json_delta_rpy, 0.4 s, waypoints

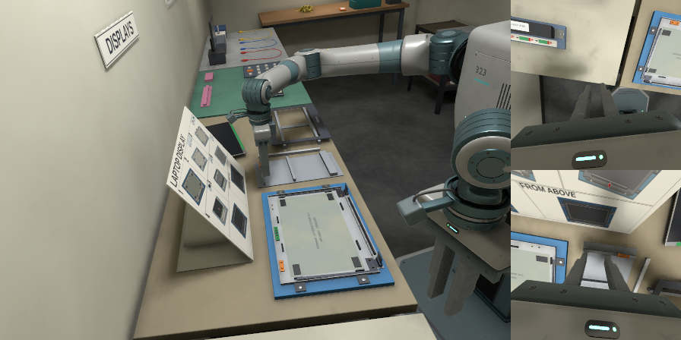R 651 -294 50, 0 0 -100, -19 -98 0, 42. L 563 368 188, 0 -1 -100, 8 -100 1, 22. Base. Camera 875 619 660, -17 -82 -55, -96 27 -11

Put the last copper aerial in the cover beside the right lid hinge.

{"right": {"position": {"x": -12.3, "y": -70.0, "z": -2.9}, "rotation": {"roll": -0.3, "pitch": 0.3, "yaw": 0.6}}, "left": {"position": {"x": 0.0, "y": -0.4, "z": 0.5}}}
